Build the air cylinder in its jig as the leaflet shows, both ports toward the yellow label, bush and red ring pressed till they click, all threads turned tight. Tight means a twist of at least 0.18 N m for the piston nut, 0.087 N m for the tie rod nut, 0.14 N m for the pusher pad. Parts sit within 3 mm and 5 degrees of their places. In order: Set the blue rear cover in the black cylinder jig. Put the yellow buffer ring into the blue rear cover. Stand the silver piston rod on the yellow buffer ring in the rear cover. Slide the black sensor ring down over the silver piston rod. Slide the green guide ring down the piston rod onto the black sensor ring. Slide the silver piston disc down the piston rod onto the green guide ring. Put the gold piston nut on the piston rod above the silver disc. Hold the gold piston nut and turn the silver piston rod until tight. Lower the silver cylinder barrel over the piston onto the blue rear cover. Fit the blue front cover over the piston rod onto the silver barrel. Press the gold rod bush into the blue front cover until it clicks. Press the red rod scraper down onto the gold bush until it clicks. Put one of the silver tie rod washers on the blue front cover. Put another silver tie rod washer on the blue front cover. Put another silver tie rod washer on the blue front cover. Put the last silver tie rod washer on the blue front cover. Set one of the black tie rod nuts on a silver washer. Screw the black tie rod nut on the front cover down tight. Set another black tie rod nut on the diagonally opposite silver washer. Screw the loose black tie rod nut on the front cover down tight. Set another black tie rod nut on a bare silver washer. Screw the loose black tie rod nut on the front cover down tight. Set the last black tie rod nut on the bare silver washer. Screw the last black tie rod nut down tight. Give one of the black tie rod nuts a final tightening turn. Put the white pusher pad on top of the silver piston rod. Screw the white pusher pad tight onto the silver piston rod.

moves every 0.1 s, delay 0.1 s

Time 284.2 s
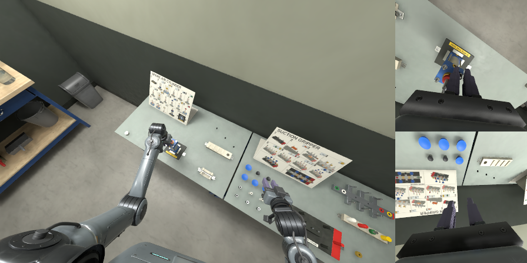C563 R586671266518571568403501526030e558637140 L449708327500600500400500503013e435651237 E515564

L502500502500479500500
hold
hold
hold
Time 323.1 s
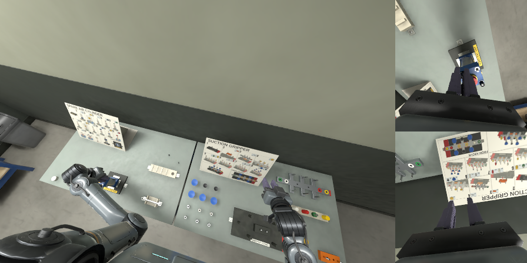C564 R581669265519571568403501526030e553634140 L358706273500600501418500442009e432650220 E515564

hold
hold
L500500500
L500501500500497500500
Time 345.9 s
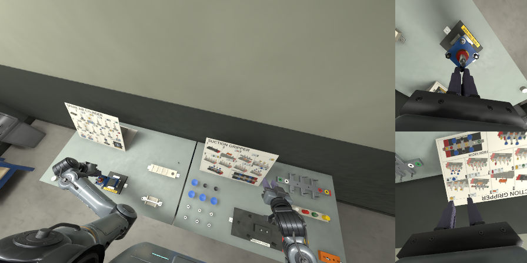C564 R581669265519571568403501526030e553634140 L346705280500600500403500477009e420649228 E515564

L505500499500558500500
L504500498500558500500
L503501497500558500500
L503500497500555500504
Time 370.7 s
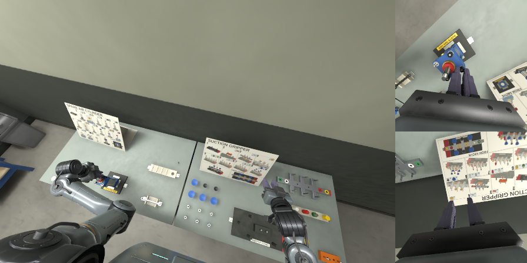C564 R581669265519571568403501526030e553634140 L349706279500600500453500588009e418649232 E515564

hold
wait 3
L500499500500500499504
hold
hold
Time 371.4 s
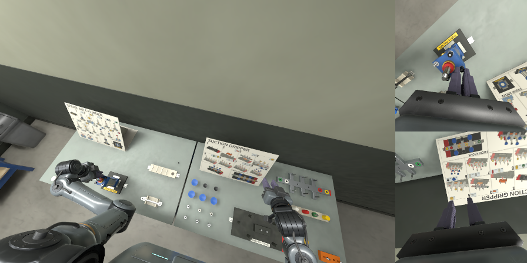C564 R581669265519571568403501526030e553634140 L349706279501600500453500588009e418649233 E515564

hold
hold
hold
L500500501499487500500
L499500504499463500500
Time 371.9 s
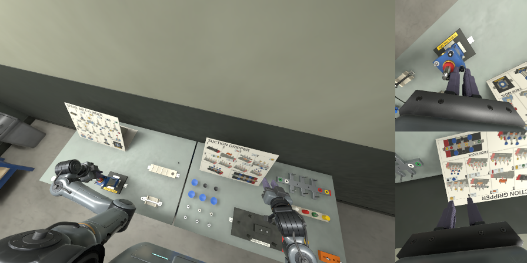C564 R581669265519571568403501526030e553634140 L349706279501600500453500588013e419649233 E515564

L498500505500447500500
L497500504500442501500
L495500502500441501500
L494500500500442500500
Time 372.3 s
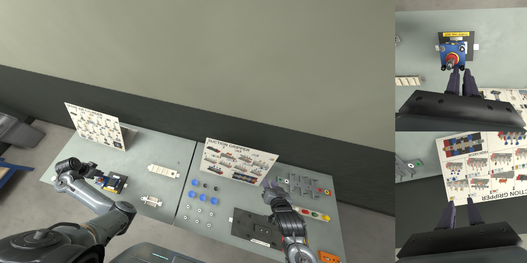C564 R581669265519571568403501526030e553634140 L348706281500600500407500536013e419649230 E515564

L494500500500442500500
L494500498500442500500
L495500496500442500500
L496500496500442500500
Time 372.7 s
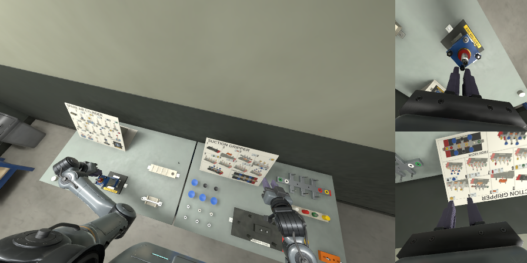C564 R581669265519571568403501526030e553634140 L345706280500600500414500450013e419649229 E515564

L497500495500441500500
L498500494500442501500
L500500494499442500500
L502500495500442500500
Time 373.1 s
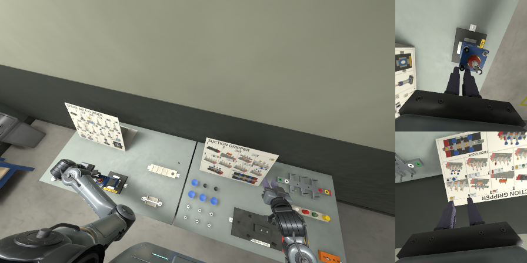C564 R581669265519571568403501526030e553634140 L344706278500600501485501401013e419649227 E515564

L503500497500455500495
L503500499500479500500
L500500500500495500500
hold
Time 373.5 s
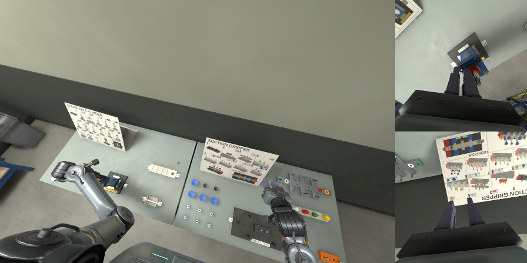C564 R581669265519571568403501526030e553634140 L345706277500600500547500412013e418649226 E515564

hold
hold
L500500501500513500497
L499500502500537500500
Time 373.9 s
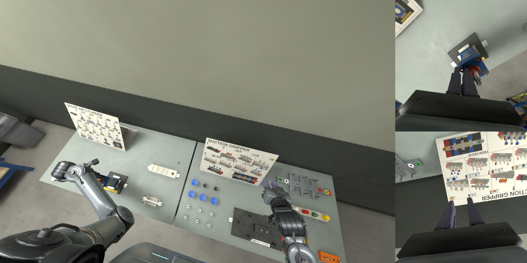C564 R581669265519571568403501526030e553634140 L345706277500600500545500411009e418649226 E515564

L499500504500554500500
L500500504500558500500
L501500504500558500500
L502500504500559500500
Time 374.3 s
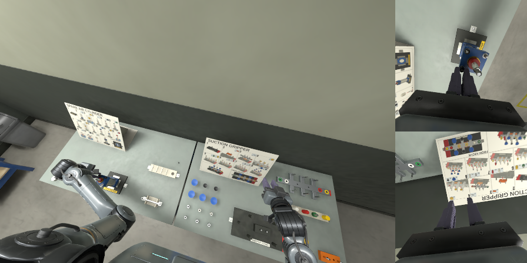C564 R581669265519571568403501526030e553634140 L345706278500600500468500405009e419649227 E515564

L503500504500559500500
L504500503501558500500
L504500502501558500500
L505500501500558500500
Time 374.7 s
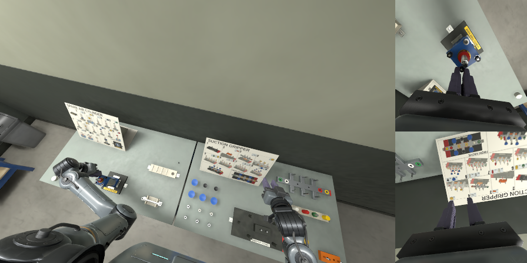C564 R581669265519571568403501526030e553634140 L346706280500600500406500466009e420649228 E515564

L505499500500558500500
L505499499500559500500
L504500498500558500500
L503500497500558499500
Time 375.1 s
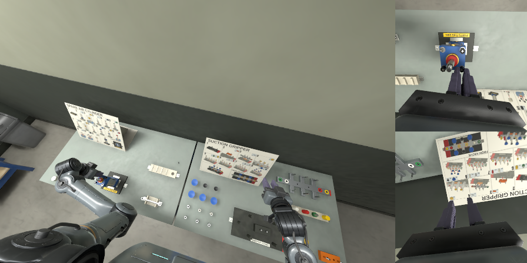C564 R581669265519571568403501526030e553634140 L348706279500600500415500553009e420649230 E515564

L503500498500545499504
L502499499500521500500
hold
hold
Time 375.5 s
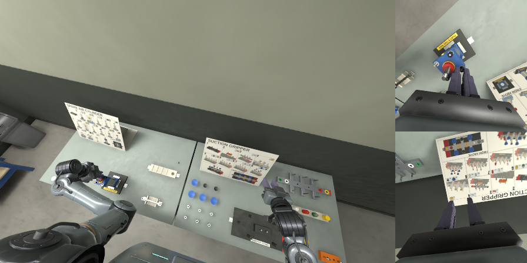C564 R581669265519571568403501526030e553634140 L349706279500600500453500588010e419649232 E515564

L500500500
hold
L500500501500488500500
L499500504500466500500
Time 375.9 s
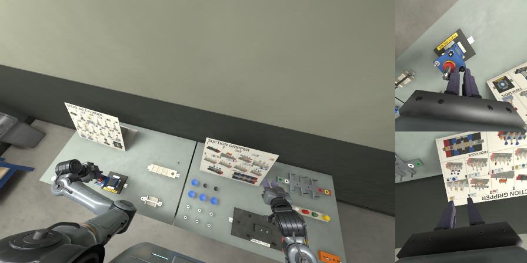C564 R581669265519571568403501526030e553634140 L349706279500600500450500587013e419649232 E515564

L498500505500450500500
L496500503500445500500
L495500501500445500500
L495500500500446500500
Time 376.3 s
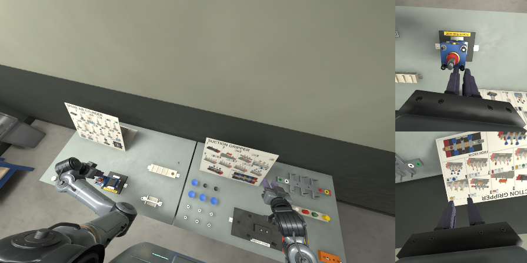C564 R581669265519571568403501526030e553634140 L348706280500600500405500530013e420649230 E515564

L495500499500446500500
L495500498500446500500
L497500497500446500500
L499500496500446500500
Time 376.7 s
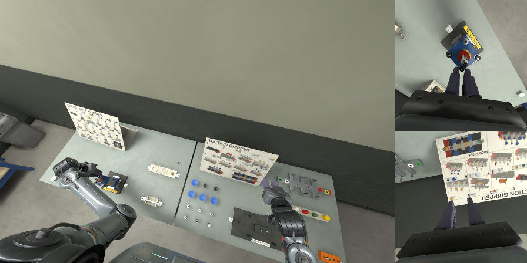C564 R581669265519571568403501526030e553634140 L346706280500600500413500450013e420649228 E515564

L500500496500458500487
L500500498500480500500
hold
hold
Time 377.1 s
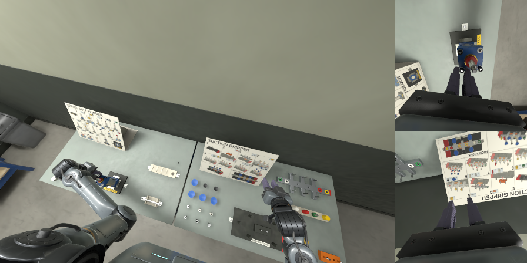C564 R581669265519571568403501526030e553634140 L346706279500600501448501415013e420649227 E515564

hold
hold
hold
hold
hold
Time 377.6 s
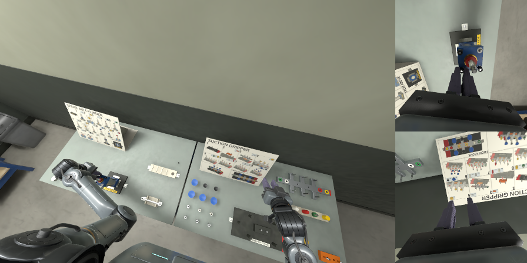C564 R581669265519571568403501526030e553634140 L346706278500600501447501415009e420649227 E515564

L500500500
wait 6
L501501500500513500500
L501501501500527500500
L501501501500532500500
L502501501500532500500
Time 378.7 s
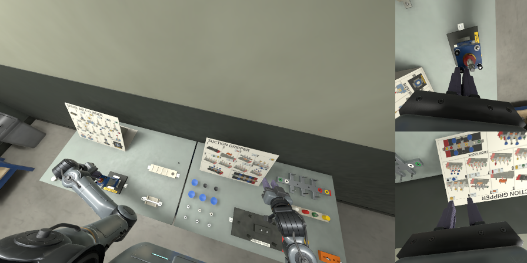C564 R581669265519571568403501526030e553634140 L346706279500600500432500427009e420649227 E515564

L502501501500532500500
L502501501500531500500
L501501500500520500500
hold
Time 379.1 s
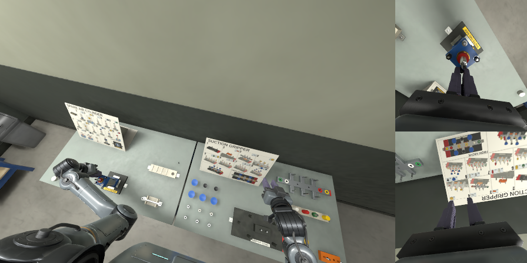C564 R581669265519571568403501526030e553634140 L346706279500600500406500466009e420649228 E515564

hold
L501501500500517500500
L502501500500533500500
L503500500500538500500
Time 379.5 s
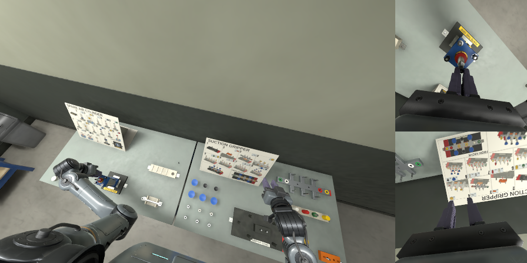C564 R581669265519571568403501526030e553634140 L347706279500600500402500481009e421649228 E515564

L503500500500536500500
L502501500500523500500
hold
hold
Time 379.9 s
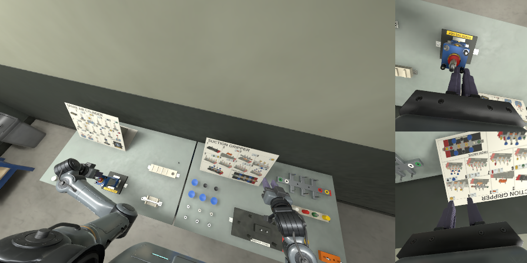C564 R581669265519571568403501526030e553634140 L347706279500600500404500527010e420649229 E515564

L501501500500501500510
L501501500500501500504
L501500500500500500500
L500495501500499500500
L500490502500497500500
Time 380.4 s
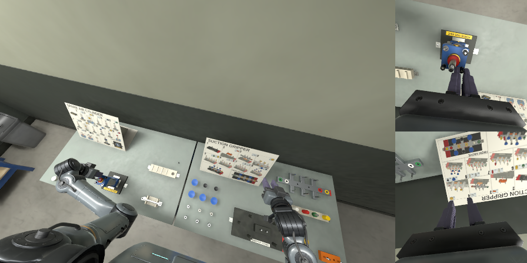C564 R581669265519571568403501526030e553634140 L347706279500600500404500529013e420649229 E515564

L497490506500492500500
L495493509500487500500
L494494510500486500500
L497495509500487500514
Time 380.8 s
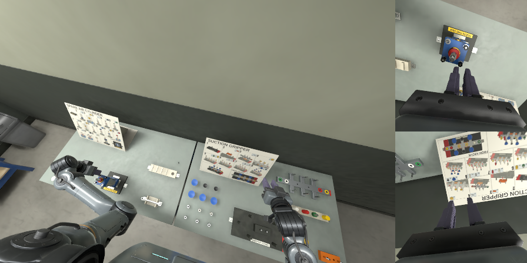C564 R581669265519571568403501526030e553634140 L346702282500600500401500515014e420649231 E515564

L507495507
L520495506500500500500
L535500506500504500500
L545506507500506500500
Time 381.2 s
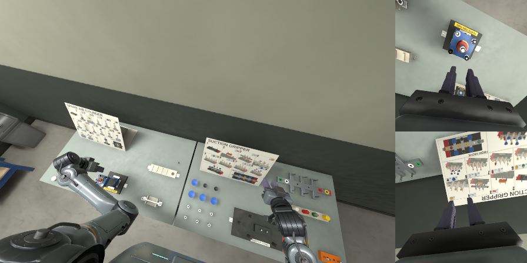C564 R581669265519571568403501526030e553634140 L351700285500600500400500508028e421649231 E515564

L549509508500507499500
L550510508500508499500
L550511509500507500500
L549512508500507500500
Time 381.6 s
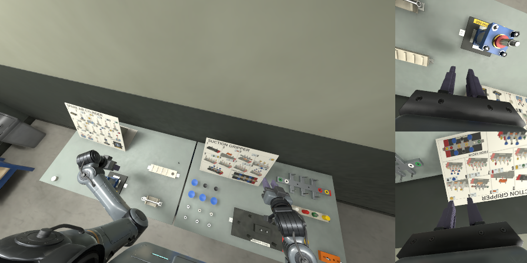C564 R581669265519571568403501526030e553634140 L373703289500600500402500519028e432650224 E515564

L548512508500507500500
L549513509500507499500
L549514509500507499500
L549514509500507500500
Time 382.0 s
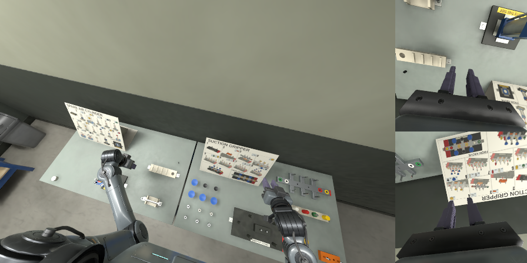C564 R581669265519571568403501526030e553634140 L395709292500600500404500529028e435649213 E515564

L548514509501507500500
L548515508501507499500
L548516508500506499500
L548516509500506499500
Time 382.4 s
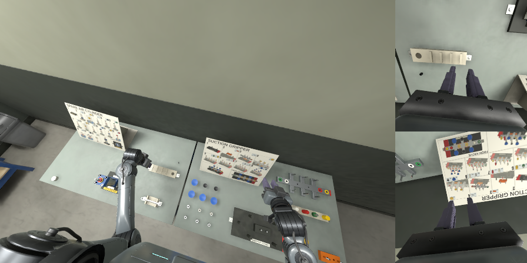C564 R581669265519571568403501526030e553634140 L417716295500600500408500539028e430649208 E515564

L548517509500507500500
L548517508500507500500
L547518508500507499500
L546520508500506499500
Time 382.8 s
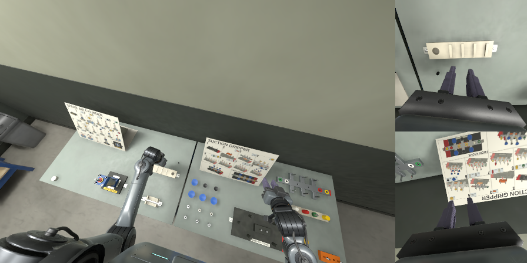C564 R581669265519571568403501526030e553634140 L438723299500600500412500548028e423649212 E515564

L544522508501506499500e496500525
L540522507501506500500e499500526
L528520505500504500500
L517517503500502499500
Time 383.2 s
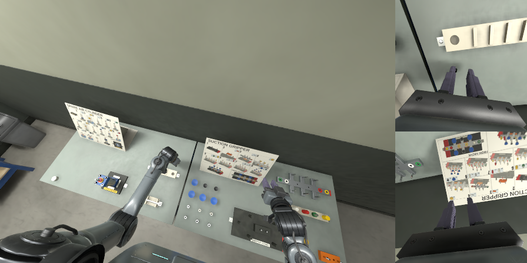C564 R581669265519571568403501526030e553634140 L456733302499600500417500556028e422650222 E515564

L507509501
hold
L500500500
hold
L500501500
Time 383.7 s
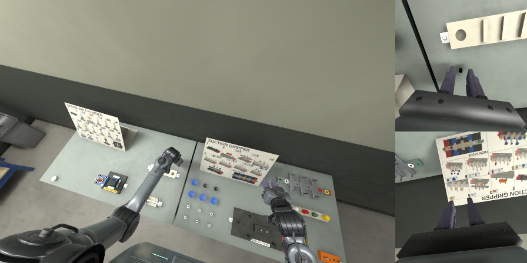C564 R581669265519571568403501526030e553634140 L459737302500600500418500557028e424650226 E515564

L500508500500501500500
L500514501
L499516501
L500514501
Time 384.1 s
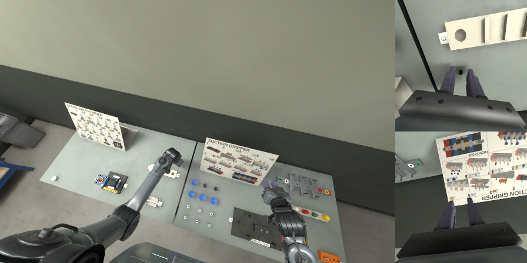C564 R581669265519571568403501526030e553634140 L459740302500600500418500557028e424650227 E515564

L500508499
hold
hold
L500500501500500500480
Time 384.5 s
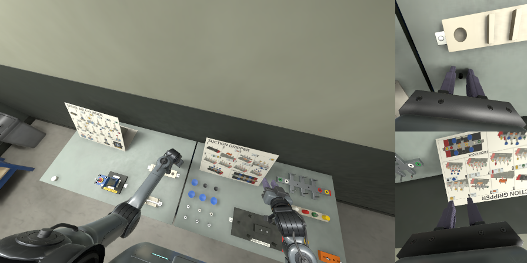C564 R581669265519571568403501526030e553634140 L459744302500600500418500557028e424650229 E515564

hold
L500500500
hold
hold
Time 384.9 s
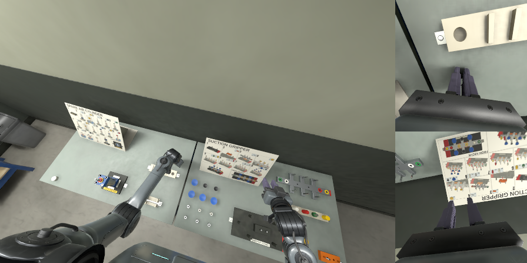C564 R581669265519571568403501526030e553634140 L459744303500600500418500557010e424650229 E515564

hold
L500500500500500500497
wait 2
L499490499500497500500
L498480496500493500500
L496473489500484500500
L495468483500474500500
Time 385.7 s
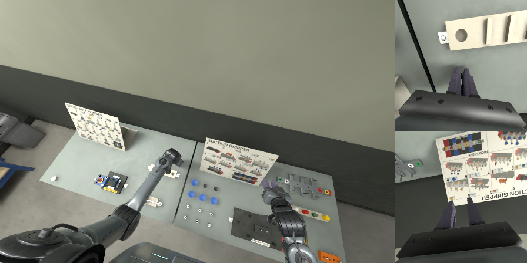C564 R581669265519571568403501526030e553634140 L459739302500600500415500553009e424650226 E515564

L494467480500468500500
L493468479500467501500
L493469479500467501500
L493471479499467500500
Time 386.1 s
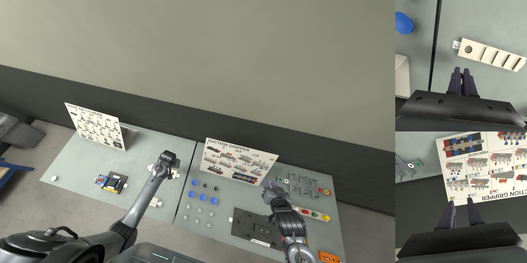C564 R581669265519571568403501526030e553634140 L456725294500600501401500512009e423649212 E515564

L493472480499467500500
L493472480500466500500
L492472479500466500500
L492473479500467500500
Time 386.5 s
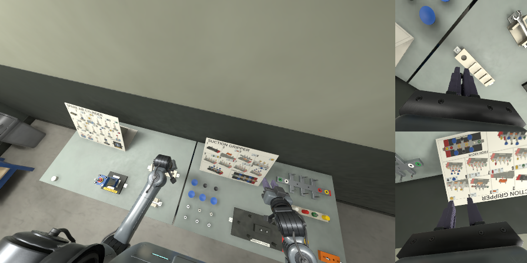C564 R581669265519571568403501526030e553634140 L453712285500600500408500461009e419647202 E515564

L493474480499467500500
L493475480499467500500
L493476480500468501500
L493477479500468501500
